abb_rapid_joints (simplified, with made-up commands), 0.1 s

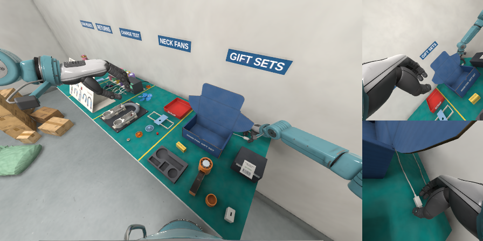R joints 51 52 -65 70 54 -35 24, 568 -400 14, 0 0 -100, 100 3 0, 37, tips 15 20 124, 21 73 125, 4 73 125. L joints 104 75 -86 121 113 -34 -16, 459 183 402, 28 -41 -86, -50 71 -50, 21, tips 15 -29 124, 21 -65 126, 4 -65 125. Torso joints 351. Base. Head 0 46. Camera 134 0 608, 70 0 -72, 0 -100 0
T_ROB_R: MoveAbsJ [50.8,51.9,-65.2,69.8,54.2,-35.2,23.7], v10, fine, tool0;
T_ROB_R: g_MoveTo 37.5;
T_ROB_R: Set_thumb [15.2,20.2,124.2];
T_ROB_R: Set_index [21.0,72.6,124.8];
T_ROB_R: Set_middle [4.4,72.8,125.0];
T_ROB_L: MoveAbsJ [104.0,75.5,-85.9,121.2,113.2,-33.5,-15.5], v10, fine, tool0;
T_ROB_L: g_MoveTo 21.0;
T_ROB_L: Set_thumb [14.8,-28.9,124.3];
T_ROB_L: Set_index [21.2,-64.8,125.7];
T_ROB_L: Set_middle [4.0,-65.0,125.3];
Set_torso [350.7];
Set_base [0.0,0.0,0.0];
Set_head [0.0,45.8];

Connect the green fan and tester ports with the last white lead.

T_ROB_R: MoveAbsJ [50.8,51.7,-65.3,69.5,54.3,-35.1,23.5], v20, fine, tool0;
T_ROB_R: g_MoveTo 29.9;
T_ROB_R: Set_thumb [15.2,25.2,124.2];
T_ROB_R: Set_index [21.0,69.6,124.8];
T_ROB_R: Set_middle [4.4,68.8,125.0];
T_ROB_L: MoveAbsJ [104.0,75.4,-85.9,121.1,113.2,-33.6,-15.5], v10, fine, tool0;
T_ROB_L: Set_thumb [15.0,-29.0,124.3];
T_ROB_L: Set_index [21.2,-64.8,125.8];
T_ROB_L: Set_middle [4.0,-64.8,125.2];
Set_base [0.1,0.2,0.0];
Set_head [0.0,45.7];
